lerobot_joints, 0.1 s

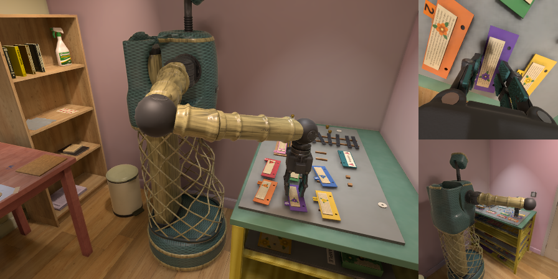R joints 91 82 77 114 -95 -78 -61, 598 -508 60, 1 0 -100, 100 5 1, 39. Torso joints 708. Base. Camera 469 -1342 632, -20 88 -43, 97 23 0
{"j1.pos": 90.7, "j2.pos": 81.6, "j3.pos": 76.9, "j4.pos": 113.7, "j5.pos": -94.9, "j6.pos": -78.2, "j7.pos": -60.5, "grip.pos": 35, "t1.pos": 708.2, "forward.pos": 0.0, "left.pos": 0.0, "turn_left.pos": 0.0}

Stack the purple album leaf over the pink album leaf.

{"j1.pos": 89.2, "j2.pos": 81.0, "j3.pos": 77.4, "j4.pos": 113.4, "j5.pos": -95.5, "j6.pos": -77.4, "j7.pos": -60.1, "grip.pos": 34, "t1.pos": 706.7, "forward.pos": 0.0, "left.pos": 0.0, "turn_left.pos": 0.0}
